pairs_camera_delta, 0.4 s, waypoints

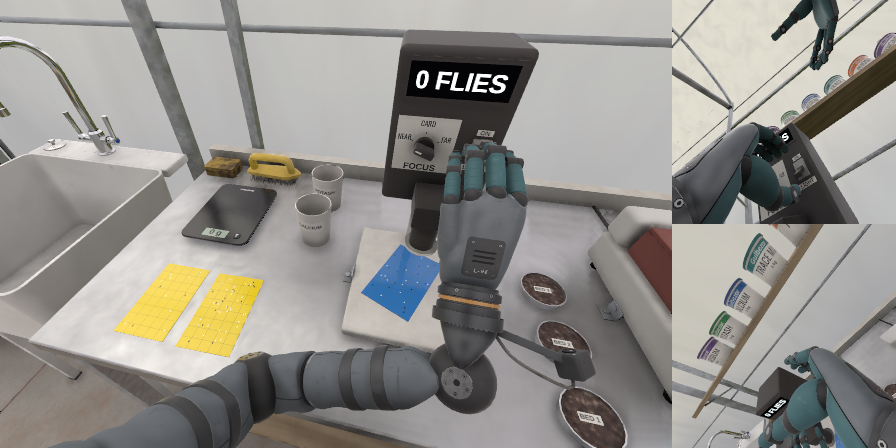R 315 -159 153, -84 -35 42, 54 -42 73, 96, tips 15 -12 123, 21 106 124, 4 106 125, -13 107 122, -28 104 102. L 180 -53 348, 22 -66 72, 0 74 67, 48, tips 15 -15 125, 21 -79 125, 4 -78 126, -13 -79 122, -27 -80 110. Camera 488, 0 -74 -68

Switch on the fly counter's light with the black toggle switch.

R: position x=+0 y=+0 z=+1 rotation rx=+0.0 ry=+0.0 rz=-0.1 | L: position x=+7 y=-25 z=+16 rotation rx=+0.0 ry=+0.0 rz=+0.0 grip=+1 thumb thumb_x=+0 thumb_y=+0 thumb_z=+0 index index_x=+0 index_y=+0 index_z=+0 middle middle_x=+0 middle_y=+1 middle_z=+0 ring ring_x=+0 ring_y=+1 ring_z=+0 little little_x=+0 little_y=+0 little_z=+0
